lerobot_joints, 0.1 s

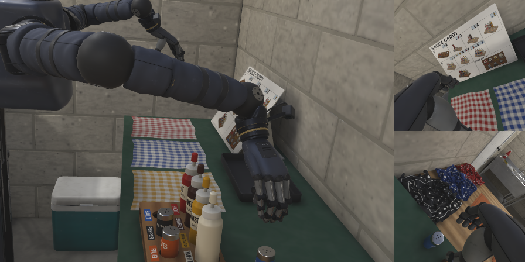R joints 104 58 -119 86 -118 82 -74, 581 -479 185, 0 0 -100, 31 -95 0, 57, tips 14 11 124, 21 83 126, 4 83 125, -13 84 122, -27 86 110. L joints 57 89 -41 133 67 -85 63, 429 376 302, 0 0 -100, -94 -34 0, 96, tips 15 12 123, 21 -106 124, 4 -106 125, -13 -107 122, -28 -104 102. Torso joints 789. Base. Camera 300 -1231 605, 15 93 -33, 99 -13 9
{"right_j1.pos": 103.7, "right_j2.pos": 57.8, "right_j3.pos": -118.6, "right_j4.pos": 86.5, "right_j5.pos": -118.5, "right_j6.pos": 81.7, "right_j7.pos": -74.2, "right_grip.pos": 60, "right_thumb_x.pos": 14.5, "right_thumb_y.pos": 11.0, "right_thumb_z.pos": 124.4, "right_index_x.pos": 20.9, "right_index_y.pos": 83.3, "right_index_z.pos": 125.5, "right_middle_x.pos": 3.7, "right_middle_y.pos": 83.0, "right_middle_z.pos": 125.1, "right_ring_x.pos": -12.6, "right_ring_y.pos": 84.2, "right_ring_z.pos": 121.9, "right_little_x.pos": -27.4, "right_little_y.pos": 86.2, "right_little_z.pos": 109.6, "left_j1.pos": 56.7, "left_j2.pos": 88.5, "left_j3.pos": -41.3, "left_j4.pos": 132.5, "left_j5.pos": 67.0, "left_j6.pos": -84.7, "left_j7.pos": 62.6, "left_grip.pos": 100, "left_thumb_x.pos": 15.1, "left_thumb_y.pos": 12.0, "left_thumb_z.pos": 123.1, "left_index_x.pos": 21.1, "left_index_y.pos": -105.7, "left_index_z.pos": 124.2, "left_middle_x.pos": 4.0, "left_middle_y.pos": -106.2, "left_middle_z.pos": 125.3, "left_ring_x.pos": -12.5, "left_ring_y.pos": -106.9, "left_ring_z.pos": 121.5, "left_little_x.pos": -28.1, "left_little_y.pos": -104.4, "left_little_z.pos": 102.2, "t1.pos": 788.8, "forward.pos": 0.0, "left.pos": 0.0, "turn_left.pos": 0.0}

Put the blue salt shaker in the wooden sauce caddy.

{"right_j1.pos": 99.8, "right_j2.pos": 55.9, "right_j3.pos": -120.5, "right_j4.pos": 83.3, "right_j5.pos": -119.5, "right_j6.pos": 76.7, "right_j7.pos": -71.9, "right_grip.pos": 60, "right_thumb_x.pos": 14.6, "right_thumb_y.pos": 10.7, "right_thumb_z.pos": 124.5, "right_index_x.pos": 20.9, "right_index_y.pos": 83.5, "right_index_z.pos": 125.5, "right_middle_x.pos": 3.7, "right_middle_y.pos": 83.2, "right_middle_z.pos": 125.1, "right_ring_x.pos": -12.6, "right_ring_y.pos": 84.4, "right_ring_z.pos": 121.9, "right_little_x.pos": -27.3, "right_little_y.pos": 86.2, "right_little_z.pos": 109.6, "left_j1.pos": 56.8, "left_j2.pos": 88.5, "left_j3.pos": -41.2, "left_j4.pos": 132.5, "left_j5.pos": 67.1, "left_j6.pos": -84.8, "left_j7.pos": 62.5, "left_grip.pos": 100, "left_thumb_x.pos": 15.1, "left_thumb_y.pos": 12.0, "left_thumb_z.pos": 123.1, "left_index_x.pos": 21.1, "left_index_y.pos": -105.7, "left_index_z.pos": 124.2, "left_middle_x.pos": 4.0, "left_middle_y.pos": -106.2, "left_middle_z.pos": 125.3, "left_ring_x.pos": -12.5, "left_ring_y.pos": -106.9, "left_ring_z.pos": 121.5, "left_little_x.pos": -28.1, "left_little_y.pos": -104.4, "left_little_z.pos": 102.2, "t1.pos": 787.9, "forward.pos": 0.0, "left.pos": 0.0, "turn_left.pos": 0.0}
